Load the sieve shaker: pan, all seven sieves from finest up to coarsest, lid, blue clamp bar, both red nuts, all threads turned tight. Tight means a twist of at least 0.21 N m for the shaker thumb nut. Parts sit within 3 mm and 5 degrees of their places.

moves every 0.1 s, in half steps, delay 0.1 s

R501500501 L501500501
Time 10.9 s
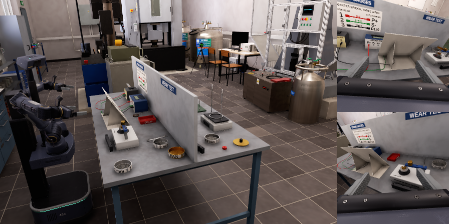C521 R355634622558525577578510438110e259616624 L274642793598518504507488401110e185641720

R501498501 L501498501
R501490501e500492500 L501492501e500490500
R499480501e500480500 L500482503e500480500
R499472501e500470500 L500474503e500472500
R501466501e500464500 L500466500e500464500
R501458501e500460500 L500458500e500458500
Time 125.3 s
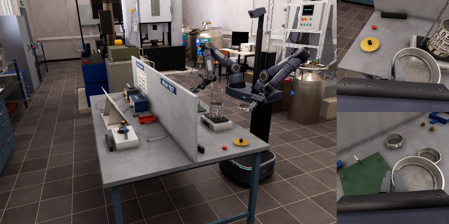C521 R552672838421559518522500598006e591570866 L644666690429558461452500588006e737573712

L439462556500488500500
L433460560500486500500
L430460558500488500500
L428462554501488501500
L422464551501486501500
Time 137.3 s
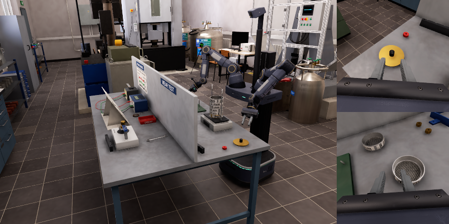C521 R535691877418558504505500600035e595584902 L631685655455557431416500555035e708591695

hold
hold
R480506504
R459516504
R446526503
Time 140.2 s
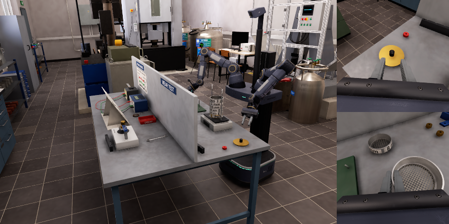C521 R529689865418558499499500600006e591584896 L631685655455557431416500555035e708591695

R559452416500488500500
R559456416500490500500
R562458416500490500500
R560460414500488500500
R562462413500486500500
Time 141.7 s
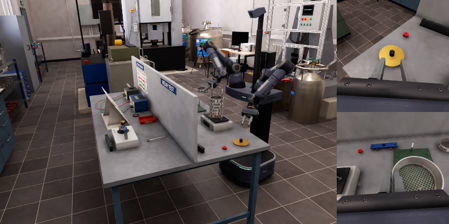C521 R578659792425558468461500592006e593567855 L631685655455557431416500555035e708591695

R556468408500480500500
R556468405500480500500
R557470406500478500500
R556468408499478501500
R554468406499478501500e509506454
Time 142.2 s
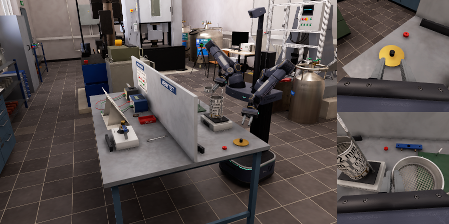C521 R594651766433558454444500583006e597566840 L631685655455557431416500555035e708591695

R553470405500476500500
R554472403500476500500
R553470402499476499500
R548470404499476499500
R547470400499474501500
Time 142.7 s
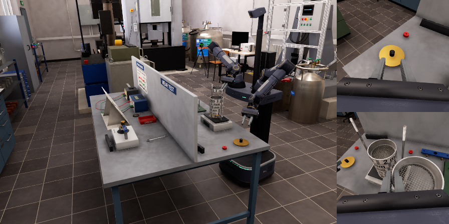C521 R607644739444558441427500569006e600568827 L631685655455557431416500555035e708591695

R541474400499474501500
R524478401500476500500
R502484408500478500500
R463500430497484500500e480536480
R434514451497492500500e470540492
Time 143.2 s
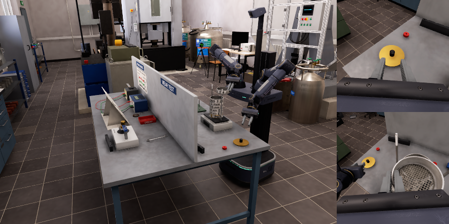C521 R611640714457558431415500552006e601574818 L631685655455557431416500555035e708591695

R432522471500496500500
R448520483
R471512496
R489504503499500501500
R497498506
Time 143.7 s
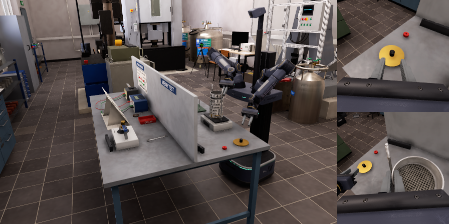C521 R599644709459558430414500551006e597580817 L631685655455557431416500555035e708591695

hold
R500498503
hold
hold
R499498504
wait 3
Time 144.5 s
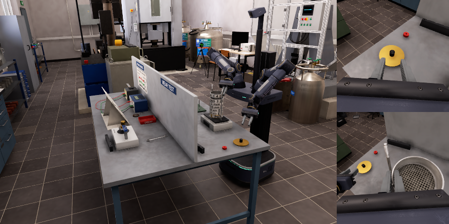C521 R599644709459558430414500551006e596580817 L631685655455557431416500555035e708591695

R502506504
R503514505499500499500
R502516504
R500514503501500499512
hold
R502500504500500500500
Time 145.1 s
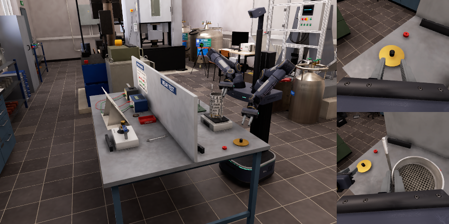C521 R599648709459559430414501551006e596582817 L631685655455557431416500555035e708591695

hold
hold
hold
R502474504
R499454513500502500517
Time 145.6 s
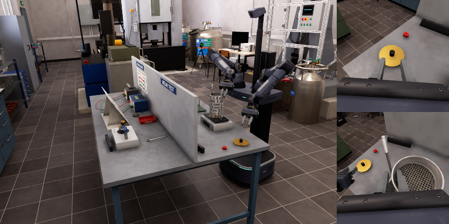C521 R599646709459558430414501551018e596581817 L631685655455557431416500555035e708591695

R494454546504512498500
R489468581508522497500
R485480604511526497500
R484492611512528495500
R482500616512530495500
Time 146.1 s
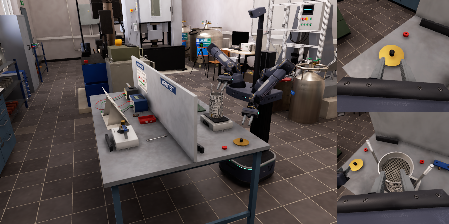C521 R596639730449564443425499566035e598569830 L631685655455557431416500555035e708591695

R480504619512530495500e505470555
R473506615511526494500
R465510611509522492500
R459514609507516493500
R453516603504512493500
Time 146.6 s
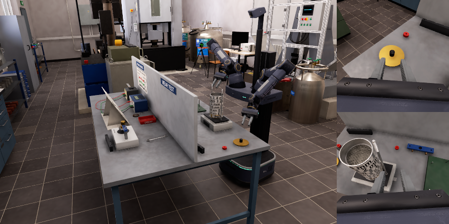C521 R588641759443572460440497580035e600561848 L631685655455557431416500555035e708591695

R449518599502508491500
R446520594501504490500e512490589
R441522590498500490500
R438524584497498492500
R435524582497496492500
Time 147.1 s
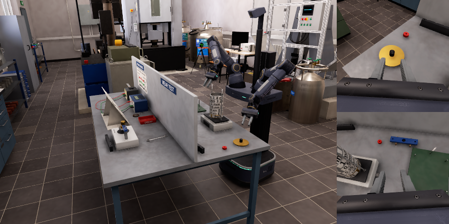C521 R572647784448576461442502582035e605558871 L631685655455557431416500555035e708591695

R435524579494496492500
R432526576494496492500
R431528575494494495500
R430530572494494497500e494520540
R428534575494496500500
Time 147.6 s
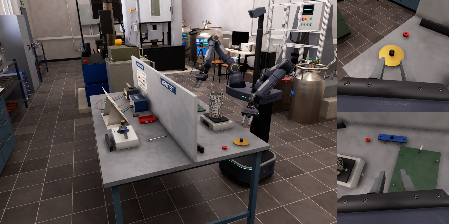C521 R554655804455577455439510578035e608559884 L631685655455557431416500555035e708591695

R429536571495498503500
R429538568493500505500
R429540568495500506500
R427540569496500507500
R426542568496502510500
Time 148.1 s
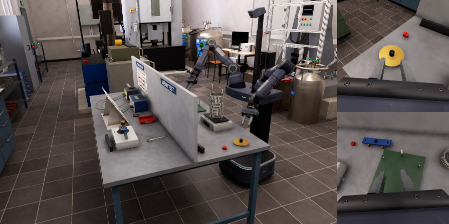C521 R533666822452573451438511577035e601573898 L631685655455557431416500555035e708591695

R427542566495502514500
R427544564495502514500
R423546565495504514500
R423548565495506517500 L501498501
R426548562497506519500
